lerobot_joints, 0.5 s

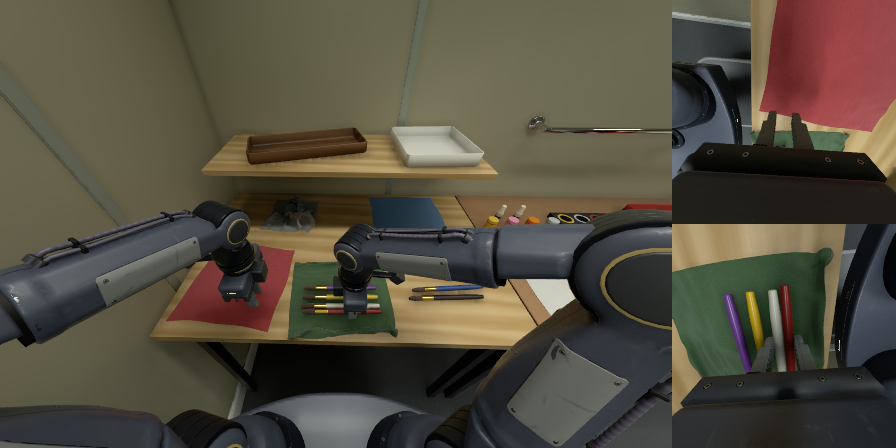R joints -25 21 15 114 -24 61 -36, 329 -39 22, 0 0 -100, -100 0 0, 28. L joints -13 0 6 116 -20 72 -64, 327 188 80, 0 0 -100, 100 0 0, 21. Torso joints 310. Base. Head 0 42. Camera 55 0 550, 74 0 -67, 0 -100 0
{"right_j1.pos": -25.3, "right_j2.pos": 20.7, "right_j3.pos": 15.1, "right_j4.pos": 114.2, "right_j5.pos": -23.6, "right_j6.pos": 61.2, "right_j7.pos": -35.8, "right_grip.pos": 26, "left_j1.pos": -12.9, "left_j2.pos": -0.4, "left_j3.pos": 5.7, "left_j4.pos": 115.7, "left_j5.pos": -19.9, "left_j6.pos": 72.1, "left_j7.pos": -64.0, "left_grip.pos": 19, "t1.pos": 309.7, "forward.pos": 0.0, "left.pos": 0.0, "turn_left.pos": 0.0, "pan.pos": -0.1, "tilt.pos": 42.1}

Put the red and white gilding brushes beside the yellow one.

{"right_j1.pos": -25.2, "right_j2.pos": 21.3, "right_j3.pos": 15.0, "right_j4.pos": 114.8, "right_j5.pos": -24.0, "right_j6.pos": 60.1, "right_j7.pos": -35.5, "right_grip.pos": 21, "left_j1.pos": -12.9, "left_j2.pos": -0.4, "left_j3.pos": 5.7, "left_j4.pos": 115.7, "left_j5.pos": -19.9, "left_j6.pos": 72.1, "left_j7.pos": -64.0, "left_grip.pos": 19, "t1.pos": 309.7, "forward.pos": 0.2, "left.pos": 0.2, "turn_left.pos": 0.0, "pan.pos": -0.1, "tilt.pos": 42.2}
